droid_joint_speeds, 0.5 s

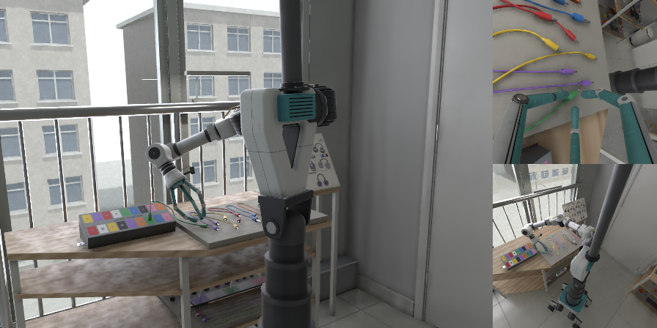R joints 85 18 -113 53 -66 103 81, 485 -117 60, -62 -14 -78, -56 77 31, 27, tips 0 -20 200, 17 10 200, -17 10 199. Torso joints 345. Base. Camera -628 870 533, 65 -74 -18, -75 -66 -1

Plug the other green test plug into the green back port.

[-0.16, -0.18, -0.06, -0.40, 0.05, 0.20, -0.20, 0.84, 0.000, 0.000, 0.000, 0.000, 0.000, 0.000, 0.000, 0.000, 0.000, 0.000, 0.000, 0.000, 0.000]
